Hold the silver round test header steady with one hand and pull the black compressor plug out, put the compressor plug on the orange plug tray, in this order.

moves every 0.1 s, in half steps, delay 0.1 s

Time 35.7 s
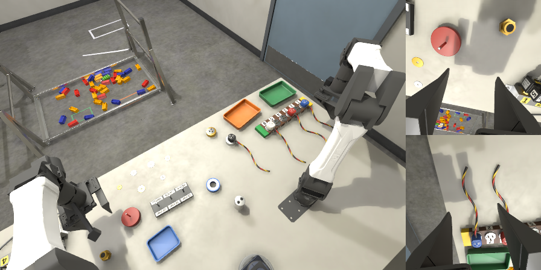C556 R624663381501600501420501440075 L409664282502600498420501439075

hold
R478500498504498499500
R444502493509498498496
R407500486515496499500
R381498485518494499497
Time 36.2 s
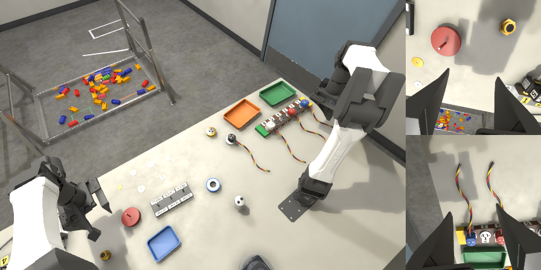C556 R617663380502600504421504439071 L409664282502600498420501439075

R367498483522494502500
R362504478522494504497
R360506475521494508500
R358506477518492512500
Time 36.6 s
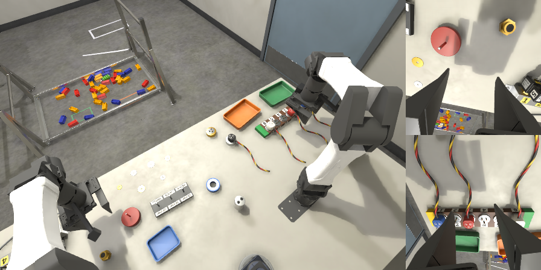C556 R591663376499598519424512436065 L408664282502600498420501439075

R359506479517492516500
R360506477517492517495
R362506476515492519500
R359504471512490521497
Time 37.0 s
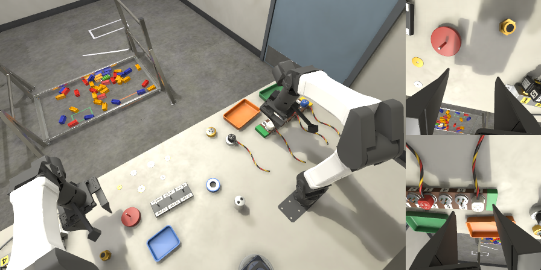C556 R563664372488595530426511433060 L409664282502600498420501439075

R361506472510490522500
R360508475507490526500
R372516480506490523500
R388526479503492517497
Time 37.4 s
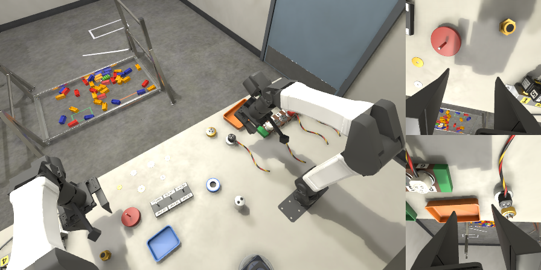C556 R534666367470589535430504429057 L409664282502600498420501439075

R414536480500494510500
R439540486
R465532493
R483520495
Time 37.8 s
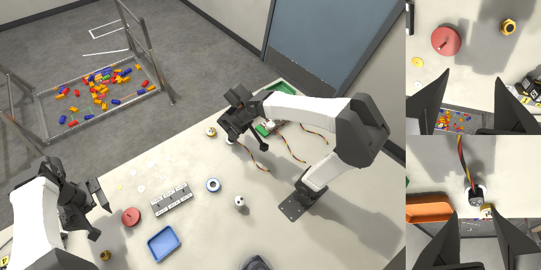C556 R519672364463586534432500427054 L409664282502600498420501439075

hold
hold
R500506502
R494520509497496504500
R487536514497490507500
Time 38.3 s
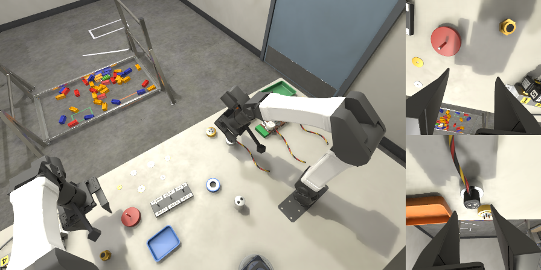C556 R517673364463586534432500427054 L409664282502600498420501439075

R491542513497492507500
R497536507497496504460
R500522502500500500460
R500512500500500500460
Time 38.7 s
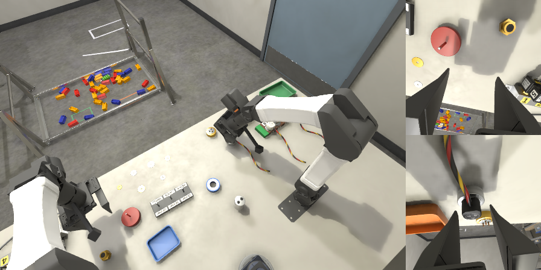C556 R516680366458585530436495423041 L409664282502600498420501439075

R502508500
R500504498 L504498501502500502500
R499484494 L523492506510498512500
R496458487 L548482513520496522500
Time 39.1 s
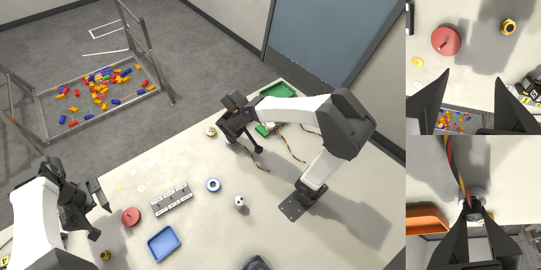C556 R516680366458585531436496424027 L409664282501600499421500439075

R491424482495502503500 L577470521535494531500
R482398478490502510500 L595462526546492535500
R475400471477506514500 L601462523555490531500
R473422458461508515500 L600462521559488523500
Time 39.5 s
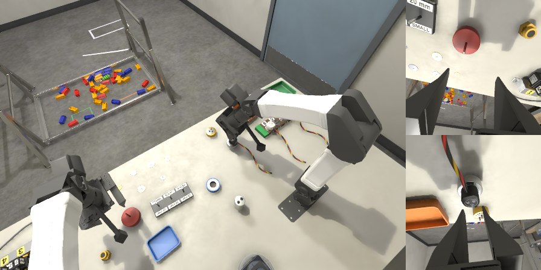C556 R515670362458587526435491425029 L422659286483597520423499437075

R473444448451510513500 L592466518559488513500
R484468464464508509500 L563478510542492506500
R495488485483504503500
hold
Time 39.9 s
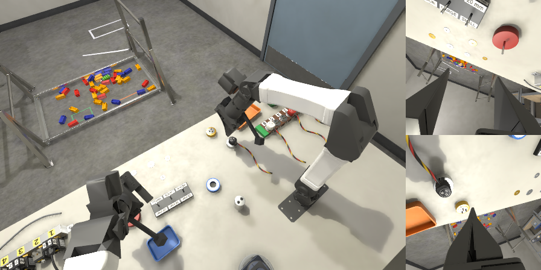C556 R511658354451587505433466434000 L440652291471579553426517435075

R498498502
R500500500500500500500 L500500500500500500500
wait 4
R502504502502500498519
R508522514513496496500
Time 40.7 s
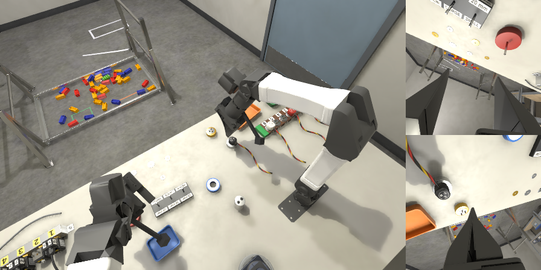C556 R511658354452588504433466434000 L440652291471579554426517435075

R517542528528490491528
R524558535537488487500
R523560537539486487514
R520552532535488488500
